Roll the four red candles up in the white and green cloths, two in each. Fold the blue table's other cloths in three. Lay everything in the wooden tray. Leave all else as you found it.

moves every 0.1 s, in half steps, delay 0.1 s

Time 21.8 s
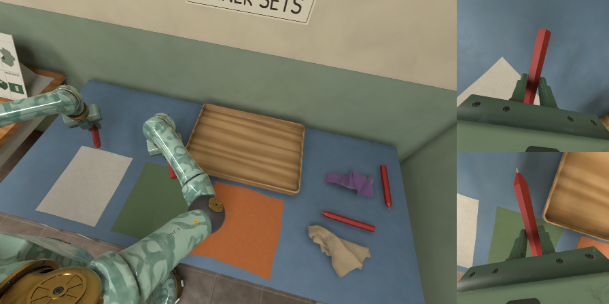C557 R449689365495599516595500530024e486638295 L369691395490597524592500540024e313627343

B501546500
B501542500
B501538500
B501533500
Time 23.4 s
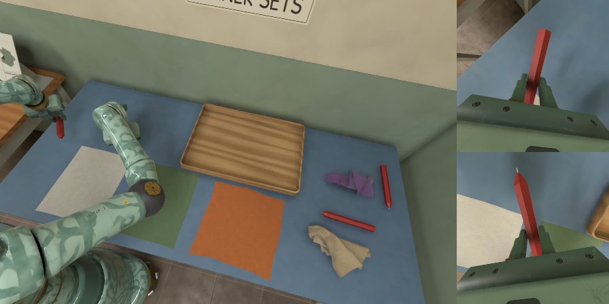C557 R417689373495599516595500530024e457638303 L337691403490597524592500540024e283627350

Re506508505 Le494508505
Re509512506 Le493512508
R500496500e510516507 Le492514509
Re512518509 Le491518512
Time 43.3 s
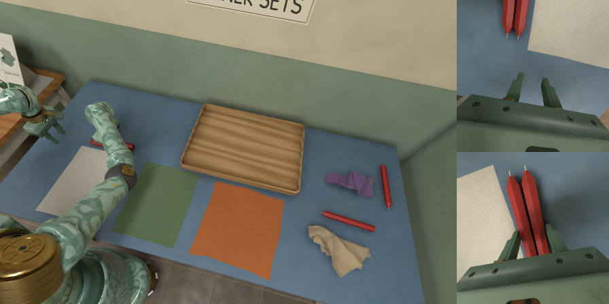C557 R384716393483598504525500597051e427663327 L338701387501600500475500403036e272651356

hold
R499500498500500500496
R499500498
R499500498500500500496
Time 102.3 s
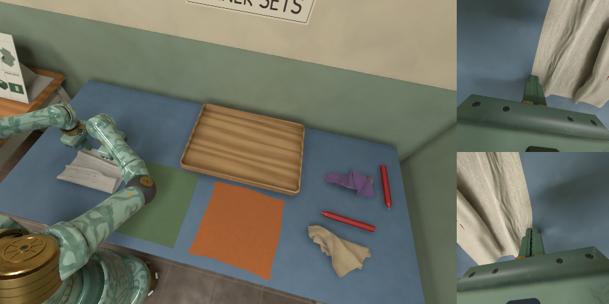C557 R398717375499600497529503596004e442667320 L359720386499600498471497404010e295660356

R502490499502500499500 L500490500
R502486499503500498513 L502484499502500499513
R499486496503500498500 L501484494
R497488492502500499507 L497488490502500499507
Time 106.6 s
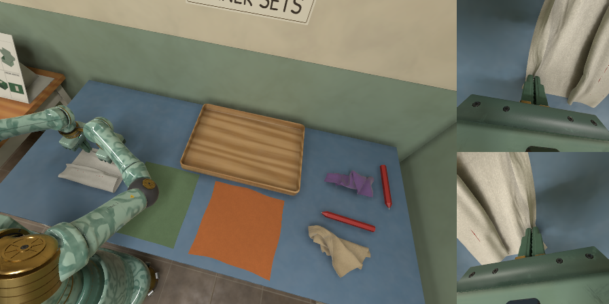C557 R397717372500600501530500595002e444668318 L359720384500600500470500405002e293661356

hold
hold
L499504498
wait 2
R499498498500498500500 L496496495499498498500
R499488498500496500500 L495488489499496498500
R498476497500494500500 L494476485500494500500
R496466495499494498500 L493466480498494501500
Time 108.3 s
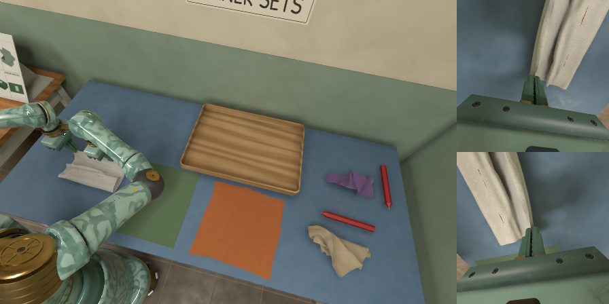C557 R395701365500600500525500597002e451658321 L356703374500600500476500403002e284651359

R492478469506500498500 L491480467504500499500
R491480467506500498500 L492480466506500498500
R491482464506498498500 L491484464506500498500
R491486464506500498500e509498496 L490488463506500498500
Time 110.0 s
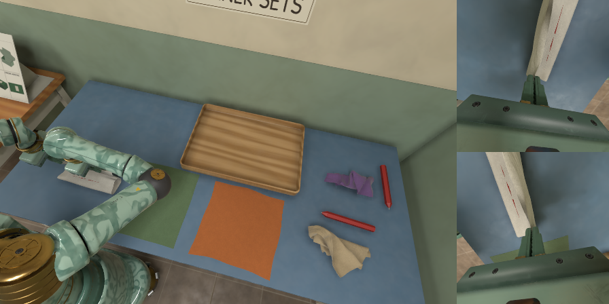C557 R391695348503599514524486596002e456656319 L352697357504599514476514404002e278650359

R491510467512500496500 L492512469513498498500
R492512469512500496500 L493512470512500499500
R491512472510500497500 L491514472512500499500
R493516473510500497500 L493518470510500497500
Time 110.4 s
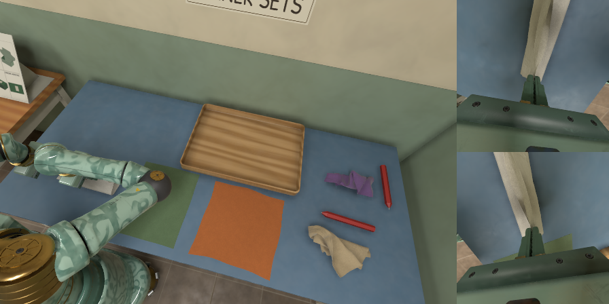C557 R389697341506597523524476594002e455657319 L350700350506597523477524406002e278652358

R493522473510500497500 L494522472510500497500
R494526475510500497500e491532484 L494526475510500497500
R495528476509500498500e493534480 L495530476509500498500
R495530479509500498500 L495532479507500500500
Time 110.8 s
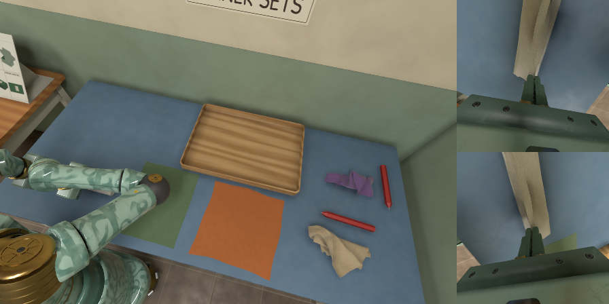C557 R388703336508595530524469592002e454663316 L349705344508595530477531408002e278657355

R496530481 L494530482504500499500
R497526485 L497526485
R497520490 L497518490502500499500
L499510496
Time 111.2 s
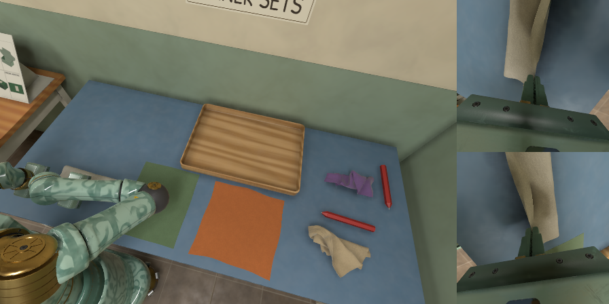C557 R387709332508594533523466591002e453668313 L348711341508594533477534409002e277662352

R500502497
hold
hold
R500508500502500499500 L499508498
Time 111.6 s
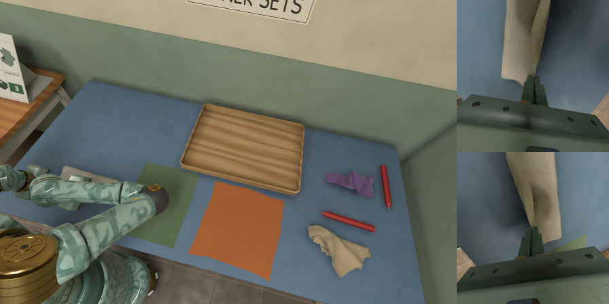C557 R387709332508594533523466591002e453668312 L348712341508594534478535409002e277662352

R502518499 L499518498
R502522499 L500522500500502500500
R500520500 L500518503
R500512500 L500510503
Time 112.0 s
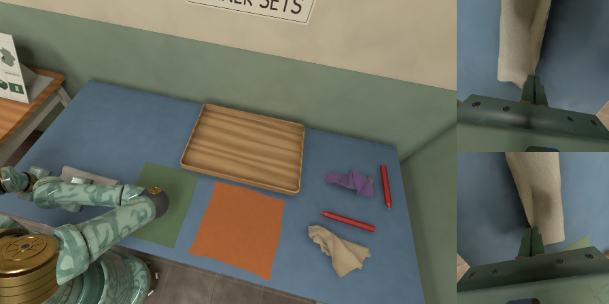C557 R387714332509594533523466591002e453670310 L347716341509594533477534409002e276664350

L500504500
hold
hold
hold
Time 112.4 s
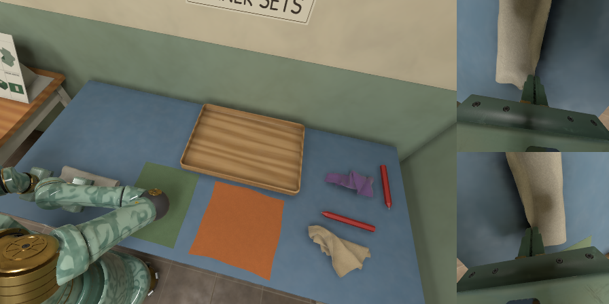C557 R387714332508594533523466591002e453670310 L347717341509594533477535409002e276665350

R500500500500500500510 L499498498500500500510
R498500497500500500506 L498498497500500500506
R498500494 L499500496
R497500492500500500507 L498500494498500501506
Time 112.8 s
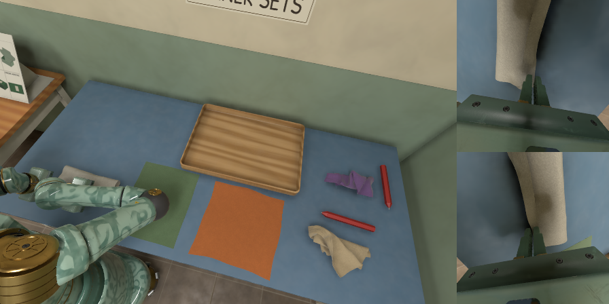C557 R387714332508594533523466591005e453671310 L347717340509594533477534409005e276665350

R500500493500500500512 L500500493498498501513
R500498493 L500498493
R500500493500500500506 L497500492500500500506
R497500492 L497500492
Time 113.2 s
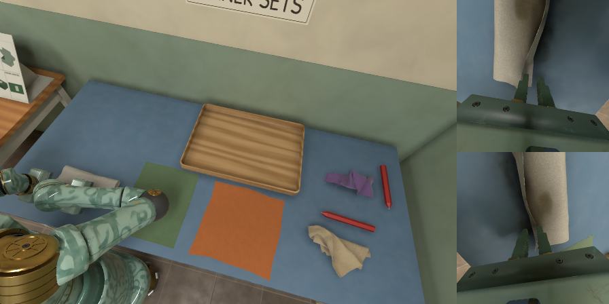C557 R386714330508594533523466591023e453671310 L347716339508594533477534409024e276665350

R497500492 L498500494
hold
L500500497
hold
hold
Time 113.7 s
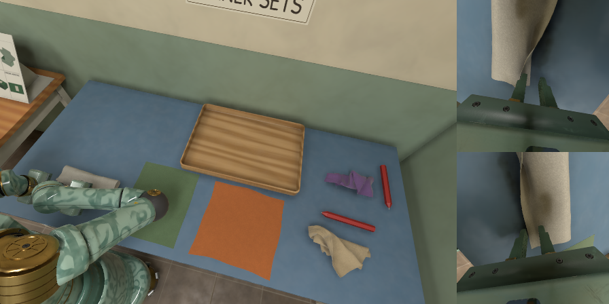C557 R386714329508594533523466591023e452671310 L347717338508594533477534409024e276665350

hold
R499490496497498500500 L499490496498500501500
R497482492496498501510 L497482492496500501509
R498472494490500503500 L498474494491500502500
R500466500484500505510 L499468498485500503511
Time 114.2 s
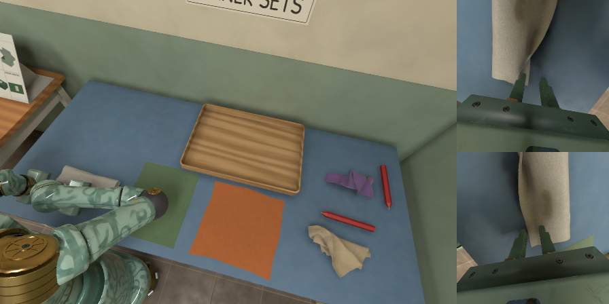C557 R386712328508595531522468592033e453669312 L346714337508595531477531408033e276663351

R504466512481500504500 L503464510482500506500
R505468521478500504511e507474517 L505466521479500505511
R506474525478500504500e507478512 L508472524479500505500
R506478528481500504510 L507478527481500504510
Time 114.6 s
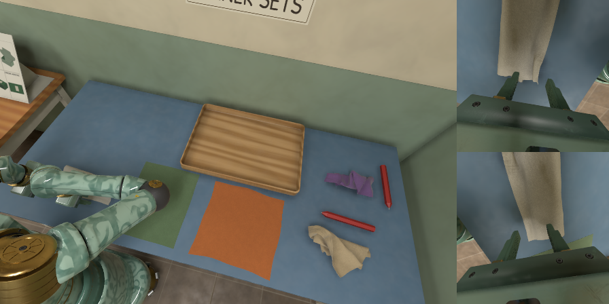C557 R386706331505598519523481595055e454664315 L347708339504598519476520405055e277658355

R507482530482500506500 L507482530481500504500
R508486531482500506505 L508486531482500503505e502490506
R507492527485500503500 L507490527487500502500e502496503
R504494519491500502500 L504494519490500503500
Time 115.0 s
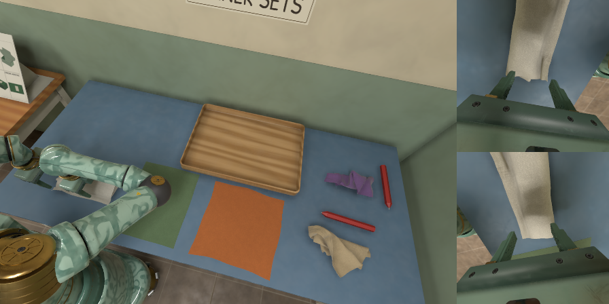C557 R388701338501600503524497597070e455660317 L349704347501600504476504403070e277653357

R502496509496500501500 L503496510
hold
R500500500
hold
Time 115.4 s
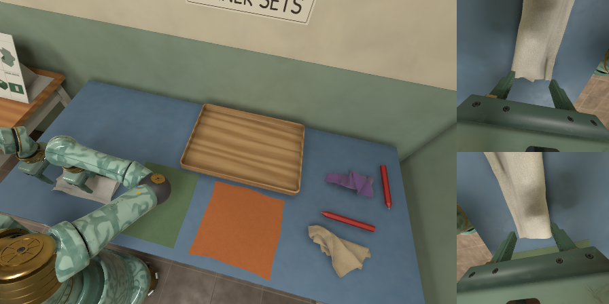C557 R389701340500600500524500597070e455659318 L349703349500600500476500403070e278652357

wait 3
L498500501
hold
L499500498
hold
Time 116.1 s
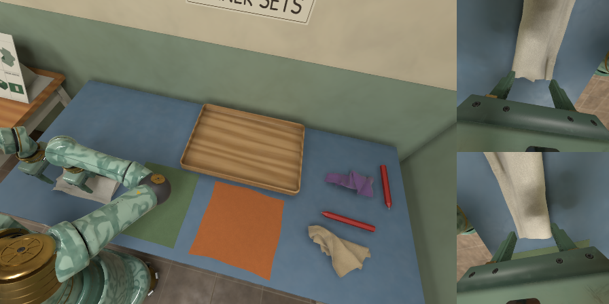C557 R389701340500600500524500597070e455659318 L349704349500600500476500403070e278653357

hold
R510496500500504500500 L509500498499500496503
R523492501500510500500 L522500496498500491509
R537490500500516500500 L532500494497500485500
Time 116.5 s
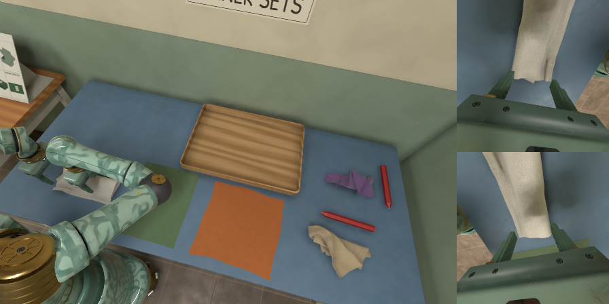C557 R391700340500600500527500596070e457658317 L351704348503600500476500403079e278654357

R547488500500518500500 L541500492494500482507
R550488501500520500500 L541502492496502481500
R550486503500520500500e535490474 L540504493496502481506
R549486506500520500500 L537506493495500479500
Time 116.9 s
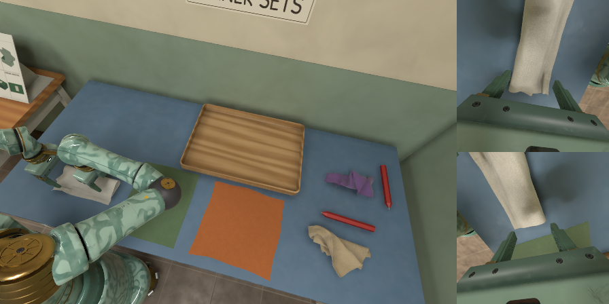C557 R401698340500600500541500591070e465655312 L360704347516599496475500403092e280659355

R549488509500520500500 L534506492495500479507
R547488510500520500500 L531506495497500480500
R547488510500522500493 L528510494497500480500
R547488513504524502500 L522516493495500484500
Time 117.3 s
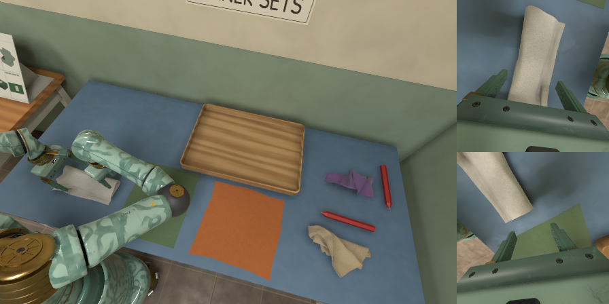C557 R411695342499600500554500584062e472652306 L367706345530595492475500403099e279666350

R546490516505526504492 L519522496498500487500
R545490517505528506500 L519534496499500488500e498538470
R543490518505528506495 L516542495497500490503
R535492517506524505500 L510540497498500491500
